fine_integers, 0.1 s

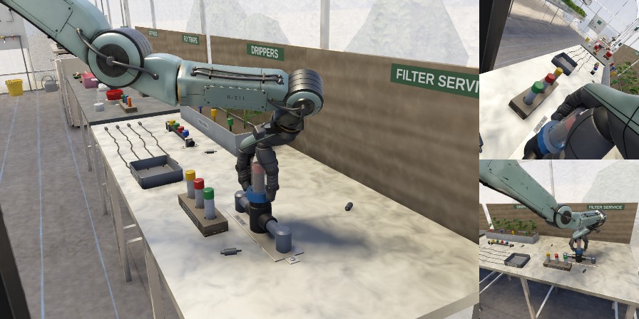R 585 211 109, 0 0 -100, -77 63 0, 55, tips 19 18 149, 31 93 150, 8 93 150, -14 52 68. Base. Camera 811 -627 500, -29 89 -35, 96 29 -5
58549,21116,10871,13450,-28390,-70,5533,1907,1816,14865,3084,9254,15006,792,9264,15040,-1365,5205,6754,0,0,0

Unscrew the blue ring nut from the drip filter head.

58539,21097,10809,9017,-30092,-62,6481,1898,1359,14864,3084,9730,15005,792,9823,15041,-1365,5005,7204,-4,0,6
